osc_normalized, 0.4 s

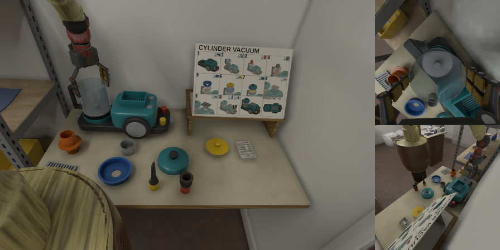R 731 -3 188, -1 0 -100, 69 -72 -1, 120. Camera -117 -231 703, 73 -18 -65, -18 -98 8

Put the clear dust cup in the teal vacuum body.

[0.004, -0.007, -0.118, -0.006, -0.001, -0.001, -0.68]
